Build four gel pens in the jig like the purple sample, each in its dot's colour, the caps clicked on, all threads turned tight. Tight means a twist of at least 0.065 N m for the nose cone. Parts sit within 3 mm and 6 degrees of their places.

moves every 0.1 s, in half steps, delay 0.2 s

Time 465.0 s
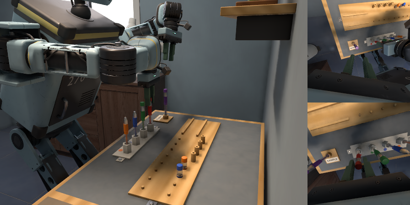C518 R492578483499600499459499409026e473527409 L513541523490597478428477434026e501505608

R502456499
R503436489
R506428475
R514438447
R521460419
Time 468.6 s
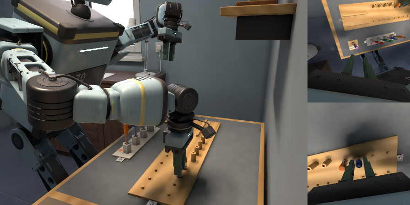C518 R513603400499600500458500409026e444540369 L513541523490597478428477434026e501505608

hold
hold
hold
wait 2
R498480501
R498456504e499472491
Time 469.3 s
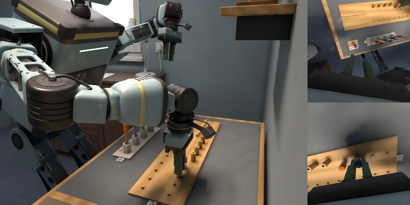C518 R513603400499600500458500409017e444540369 L513541523490597478428477434026e501505608

R493432511
R484420524
R475414539
R466422551
R460430564
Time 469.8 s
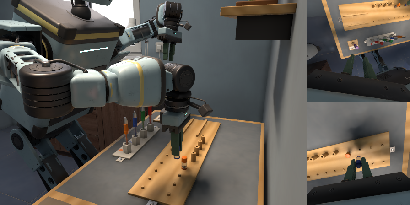C518 R510587404500600500459500409017e444533367 L513541523490597478428477434026e501505608

R455438572
R451448574
R449456578
R447464582
R445470583
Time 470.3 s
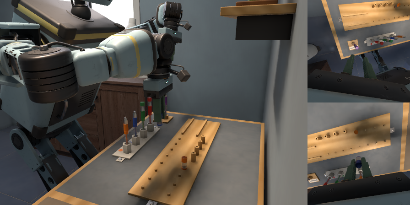C518 R498570423500600499459499409017e446525367 L513541523490597478428477434026e501505608

R446478584e531482528
R446486584
R449500578
R456514567
R472524543
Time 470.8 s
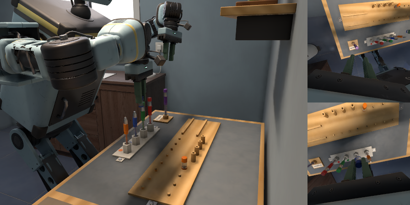C518 R483564445500600499459499409017e454521375 L513541523490597478428477434026e501505608

R488528519
R498520504
hold
R500500500
hold
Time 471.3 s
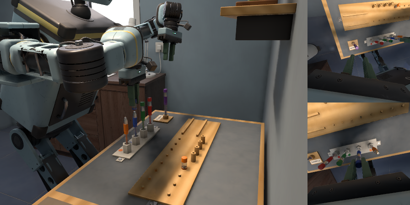C518 R478569453499600499459499409017e459524380 L513541523490597478428477434026e501505608

R500500500
R500510500
R500520500
R500524500
R500524500
R500524500
R500520500
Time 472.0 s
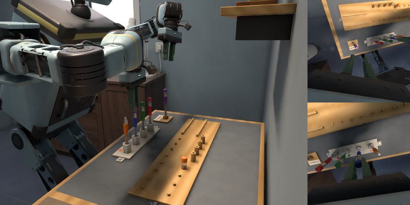C518 R478573453499600499459499409017e458526380 L513541523490597478428477434026e501505608

R499516498
R499512498
R499514498
R498520497
R498524497
